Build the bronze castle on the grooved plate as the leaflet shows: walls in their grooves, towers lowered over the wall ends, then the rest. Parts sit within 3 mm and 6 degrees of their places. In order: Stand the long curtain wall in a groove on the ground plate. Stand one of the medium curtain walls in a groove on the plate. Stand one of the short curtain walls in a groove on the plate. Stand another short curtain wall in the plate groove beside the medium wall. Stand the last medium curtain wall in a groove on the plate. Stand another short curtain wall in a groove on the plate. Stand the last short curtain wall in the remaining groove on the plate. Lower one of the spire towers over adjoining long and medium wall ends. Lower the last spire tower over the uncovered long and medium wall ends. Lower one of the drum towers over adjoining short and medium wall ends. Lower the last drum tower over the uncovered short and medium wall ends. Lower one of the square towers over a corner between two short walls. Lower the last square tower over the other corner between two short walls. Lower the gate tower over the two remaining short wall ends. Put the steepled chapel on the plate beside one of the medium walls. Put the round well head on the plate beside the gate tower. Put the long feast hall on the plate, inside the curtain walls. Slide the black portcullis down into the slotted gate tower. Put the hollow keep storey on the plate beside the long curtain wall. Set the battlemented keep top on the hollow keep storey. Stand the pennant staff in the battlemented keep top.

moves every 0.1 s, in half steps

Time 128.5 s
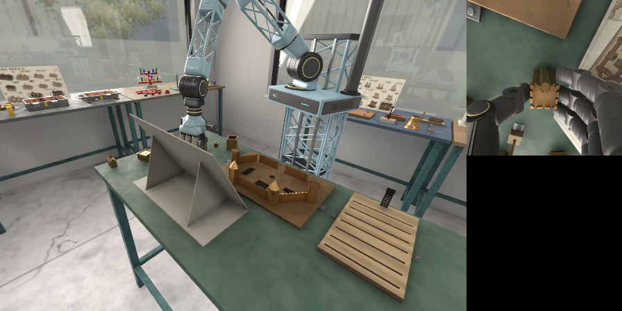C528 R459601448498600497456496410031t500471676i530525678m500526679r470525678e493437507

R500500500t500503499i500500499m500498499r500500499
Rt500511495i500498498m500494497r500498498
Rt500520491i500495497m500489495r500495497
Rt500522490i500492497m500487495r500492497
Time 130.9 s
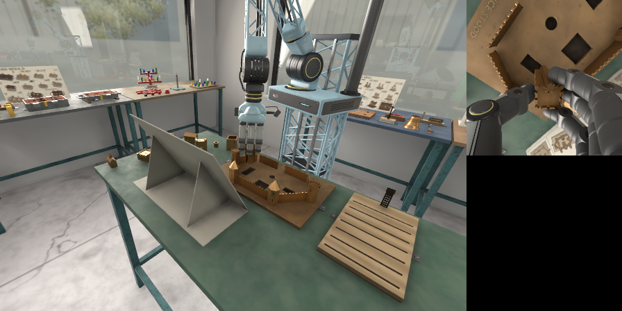C528 R514584434500600494492494401027t500478675i530514675m500529680r470509674e520416498

R605490475499480498500
R605490475499480498500
R605488475499480498500t500519493i500494498m500473491
R604488473499482498500
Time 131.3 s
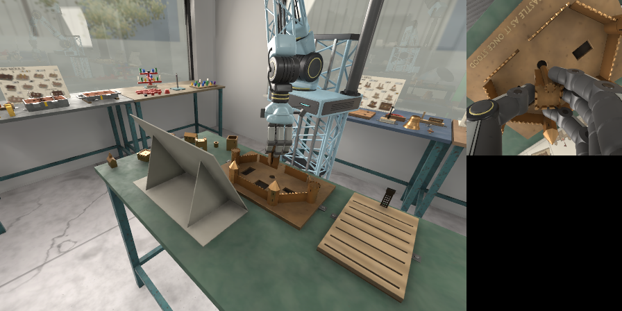C528 R540582427501600494508494401027t500478675i530514675m500529680r470509674e530413491

R605490475499482498500
R604490476499480498500
R601488476497480500500
R595490478497482500500
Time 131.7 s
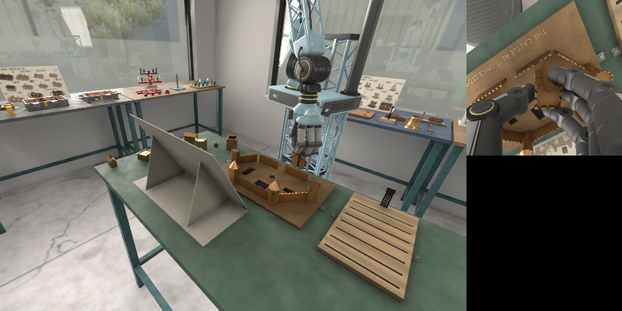C528 R562581422501600493523492403027t500478675i530514676m500529680r470509674e540412483

R576504481499486498500
R550520488499490498500e513518460
R524524495
R507518499
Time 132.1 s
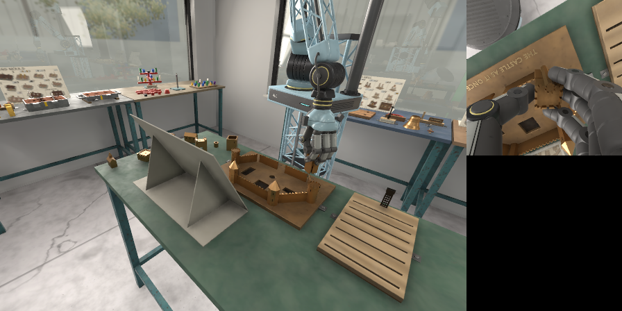C528 R571585419502600492528492404027t500478675i530514676m500529680r470509674e545414475

R501508502
hold
hold
hold
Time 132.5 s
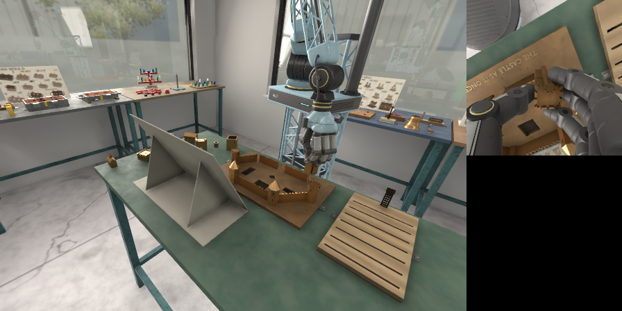C528 R572586419502600492528492404027t500478675i530514676m500529680r470509674e546415473

hold
R498498501
R500498503
R501500504497500500500
R500502503494500500500
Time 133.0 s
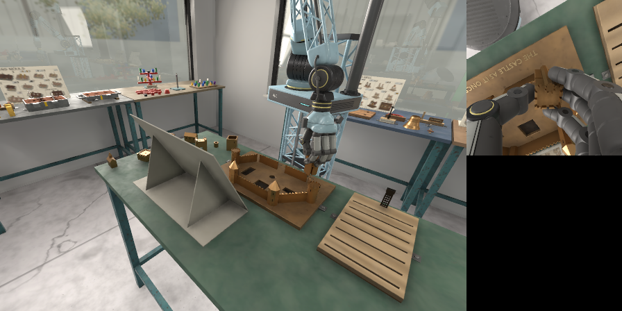C528 R572587420502600491528491404027t500478675i530514676m500529680r470509674e546415473

R500502503t500519493m500473490
R500504503
R498506501
R500506500
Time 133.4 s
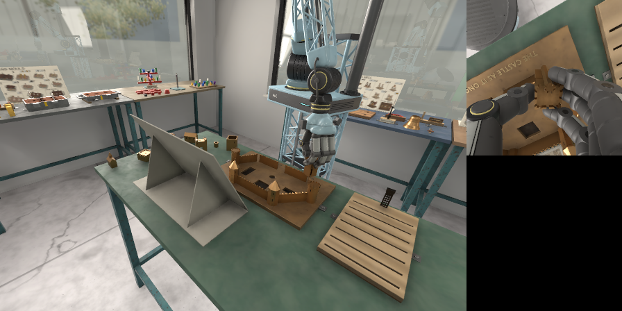C528 R572589420502599490528490405028t500478676i530514676m500529680r470509674e548415471

R500504500
R498506501
R501506502498500501500
R501506502
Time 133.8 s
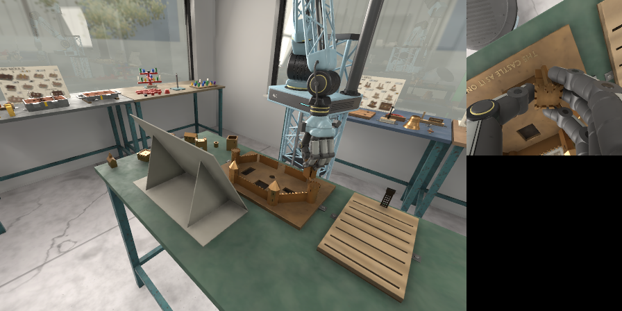C528 R571591420502599489528489405028t500478676i530514676m500529680r470509674e550416469

R501506502
R498506501
R500506500
R500506500
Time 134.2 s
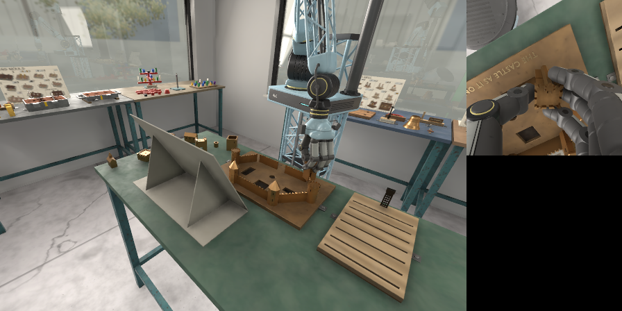C528 R571593420502599489528489405028t500478676i530514676m500529680r470509674e552417466

R498506501
R500506503
R501506502
R501506502
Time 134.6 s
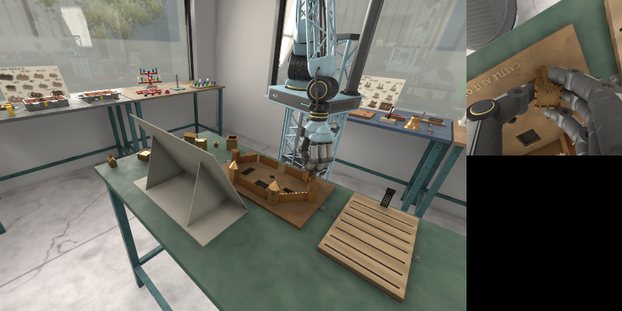C528 R571595420502599489528489405028t500478676i530514676m500529680r470509674e554418463

R498506501
R498506501t500518492m500472489
R500504500
hold
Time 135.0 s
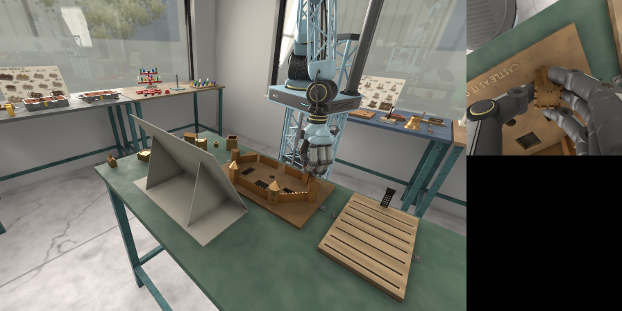C528 R571598420502599489528489405027t500478675i530514676m500529679r470509674e556419461

hold
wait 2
R500500500t500514495i500496499m500479493
R502500499t500505499i500499500m500493498
R503498497t500499500i500501500m500501500
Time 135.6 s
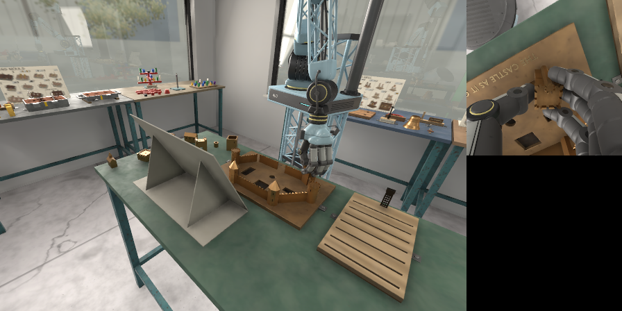C528 R571598420502599489528489405028t500478675i530514676m500529679r470509674e556419461

R502498496r500501500
R502500496t500499500i500501500r500502500
R502496496i500501500m500501500
R500480497t500498499i500503500m500503500r500504500
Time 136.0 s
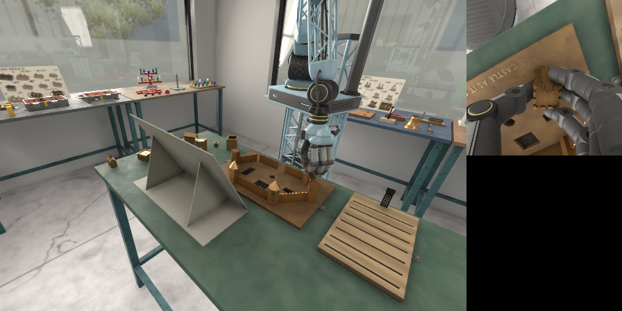C528 R572597419502599489528489405032t500474676i530515676m500530680r470510674e555419461

R496462501500502500500t500494499i500510501m500505499r500511502
R471452515502512499500t500490499i500515501m500508498r500518503e466472561
R443454529502524496500t500486499i500517502m500508499r500521504e472468569
R421472540502532496500t500487500i500517501m500509499r500519502e469476562
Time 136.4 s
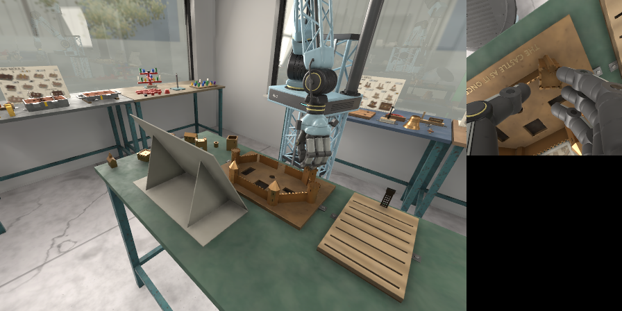C528 R568590421501599490522490403045t500468675i530525677m500536678r470523676e550414473

R410490546503536497500t500489500i500515501m500510500r500517501
R407498549503540497500t500490501i500514501m500511500r500514501
R406498547503540497500t500492500i500510500r500511500
R406496547503538497500t500494500i500506500m500504500r500507500
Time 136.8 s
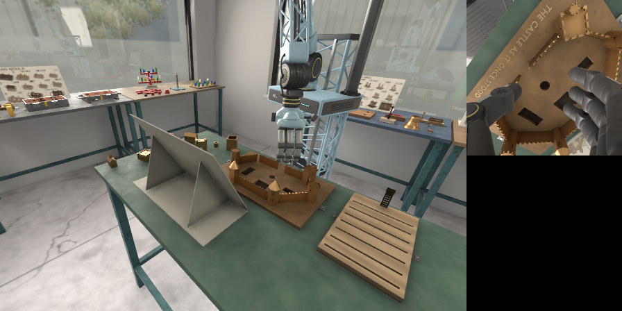C528 R546587432501600491491491401072t500454676i530545678m500548678r470544678e541411483

R406498547503538497500t500497500m500501500
R406498547504540499500m500498500
R406496547504540499500
R406496547503538500500
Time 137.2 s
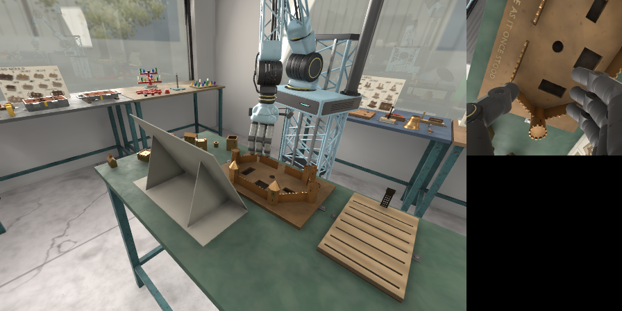C528 R528586441501600493465493406075t500451676i530547678m500549678r470547678e532411493

R406498550503538500500
R407498549503538500500
R407496546502538499500
R406498547502540499500e466508540
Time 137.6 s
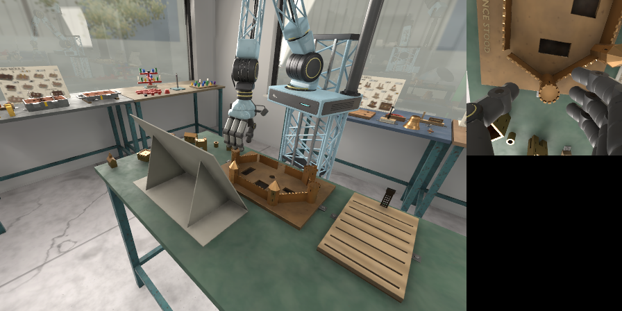C528 R505586452500600494437496423074t500451676i530547678m500548678r470547678e525412502

R406498547503540500500e468508536
R407498546503538500500e474508531
R406496547503538500500e475508527
R406496547503538500500e476510524
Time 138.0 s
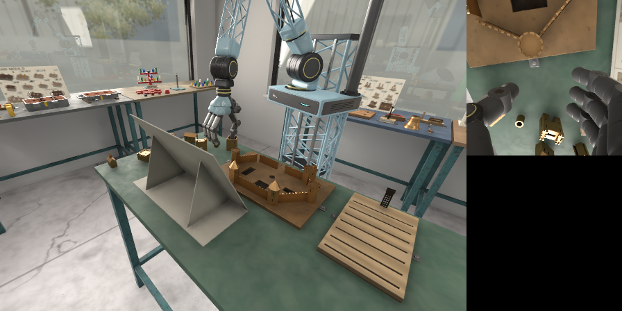C528 R484585463500600496417497445074t500451676i530547678m500548678r470547678e518415510

R407498549503538500500e476512521
R407498546501538502500e476514518
R406496547501540502500e476514518
R406498547501540502500e473516515
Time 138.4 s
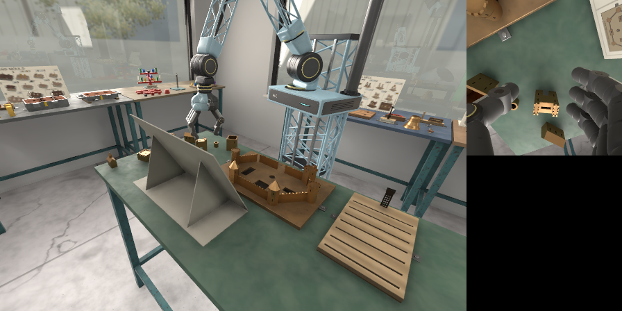C528 R467585472499600497405498467074t500451676i530547678m500548678r470547678e512418515

R406498547503538503500e474518512
R407496546503538503500
R407498549501538502500
R406498547501538502500
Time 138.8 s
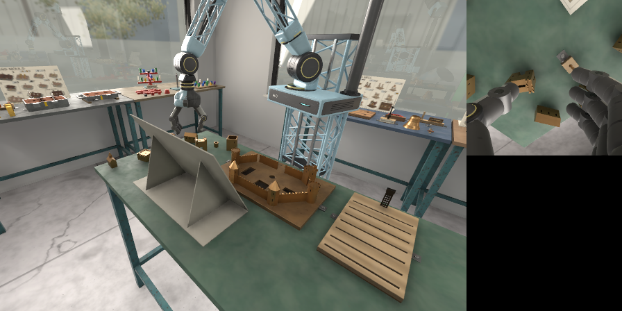C528 R446584482498600499400498497074t500451676i530547678m500548678r470547678e505422519

R406498547501538502500
R407496546503538503500
R415500545503536503500
R432512535501528502500
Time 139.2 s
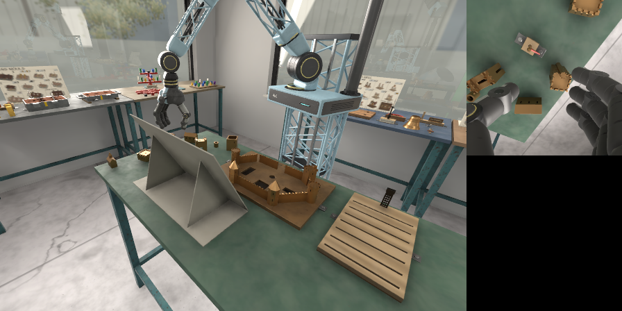C528 R426584493498600501403497525074t500451676i530547678m500548678r470547678e498428519

R454524524501520502500
R478528511500510503500
R493522501
R500514500501500502500
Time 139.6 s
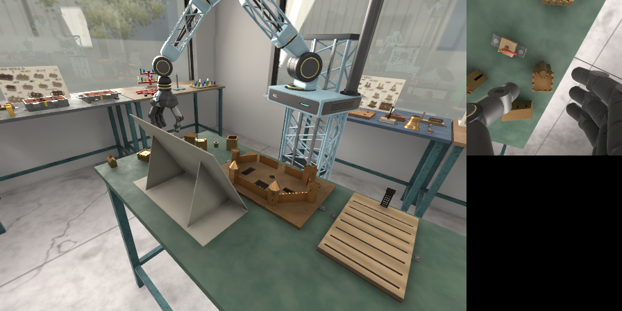C528 R417588497497600501407497538074t500451676i530547678m500548678r470548678e493434519

R500506500
hold
hold
R501518502t500502500i500498500m500498500r500498500
